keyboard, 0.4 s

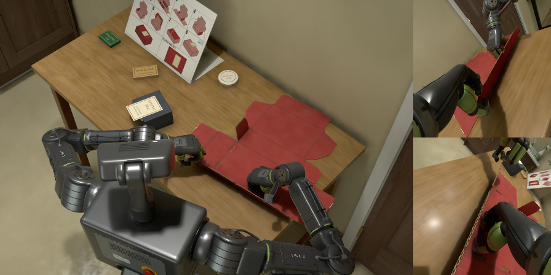R 153 1501 892, 4 100 -1, -81 3 58, 4, tips 16 19 106, 19 32 83, 6 43 74, -10 40 66, -22 39 60. L -46 1435 979, 34 94 5, -93 34 -15, 5, tips 16 -17 106, 20 -32 83, 6 -44 74, -10 -40 66, -21 -39 60. Base. Camera 1497, -1 80 60, 100 1 0

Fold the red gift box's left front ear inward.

R> z2 L> d1 f2 w2
